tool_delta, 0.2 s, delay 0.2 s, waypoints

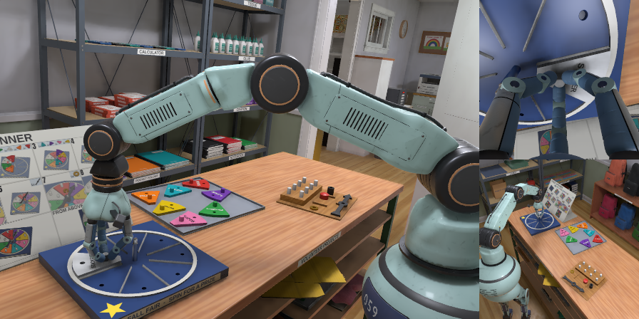R -242 450 755, -2 100 0, -100 -2 -4, 9, tips 0 -12 146, 11 6 146, -11 6 146. Base. Camera 502, 3 27 96, 100 -10 0

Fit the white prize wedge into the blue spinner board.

R500500501501500500507t500495500i504502500m496502500 B500500500
